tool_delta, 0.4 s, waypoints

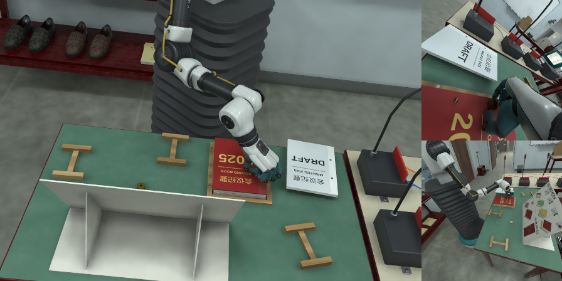R 249 968 954, -1 100 -1, 91 1 -42, 17, tips 17 24 106, 17 69 107, 6 43 74, -10 40 66, -21 39 60. Base. Camera 991, 7 66 75, 99 -11 0

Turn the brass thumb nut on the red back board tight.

R501503500499501410494t500503500i500497500m500500500r500500500l500500500 B500500500
